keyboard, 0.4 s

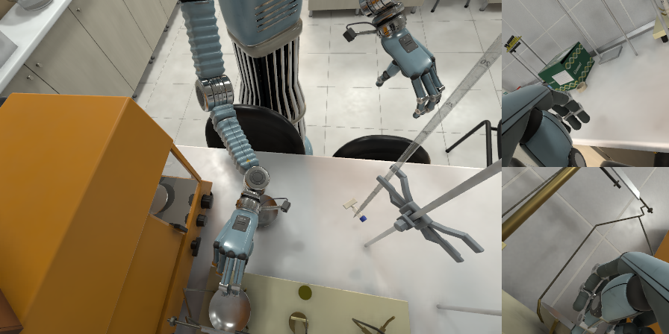R -126 626 21, -19 73 -66, -20 -69 -70, 23, tips 16 69 126, 25 109 127, 6 109 127, -9 63 72, -20 61 63. L 318 558 464, 0 100 0, -54 0 84, 108, tips 16 -23 126, 25 -155 127, 7 -155 127, -11 -156 122, -28 -156 103. Camera 1651, -13 89 45, 99 14 0

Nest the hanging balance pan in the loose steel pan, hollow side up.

R> a5 f16 s13 e1
